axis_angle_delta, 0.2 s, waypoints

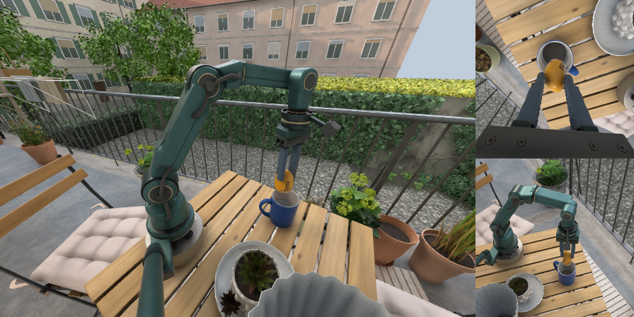R 310 -54 867, -1 -3 -100, -99 -10 1, 30. Camera 38 -318 1129, 37 78 -51, 91 -43 0

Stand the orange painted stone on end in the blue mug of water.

position: 0.0 -1.3 -2.6; rotation: -0.52 -0.41 0.75 3.4; gripper: 2.0
